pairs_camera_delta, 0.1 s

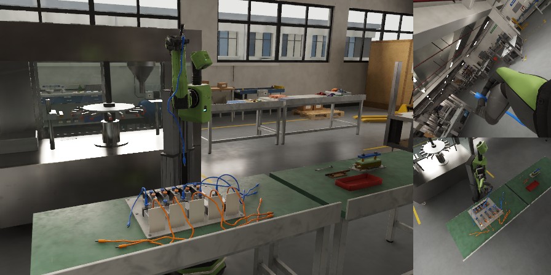R -97 -410 1413, 63 27 -73, -77 15 -62, 0, tips 19 36 106, 19 56 108, 7 46 62, -10 44 56. Base. Camera 1629, 1 -97 -24

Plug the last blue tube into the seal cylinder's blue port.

position x=+1 y=+0 z=+0 rotation rx=-0.1 ry=-0.1 rz=+0.0 grip=+1 thumb thumb_x=+0 thumb_y=+12 thumb_z=-6 index index_x=+3 index_y=-13 index_z=-9 middle middle_x=+0 middle_y=+0 middle_z=+0 ring ring_x=+0 ring_y=+0 ring_z=+0 | base forward=-11 left=+0 turn_left=-4.6
